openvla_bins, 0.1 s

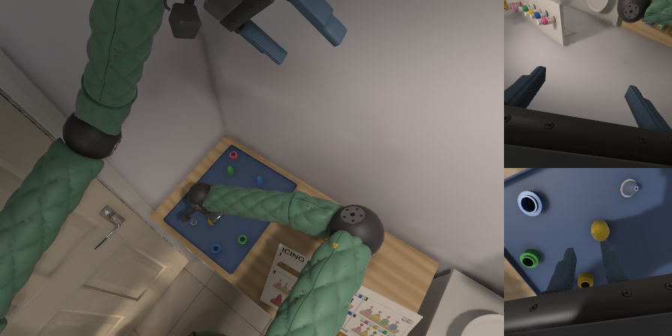R -151 192 1146, 6 49 87, -73 -57 38, 34. L 63 -157 378, 76 46 45, -44 -14 89, 110. Base. Camera 1169, -6 -49 -87

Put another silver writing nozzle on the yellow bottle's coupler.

111 129 133 128 128 128 80 128 128 128 128 128 128 255 128 128 128
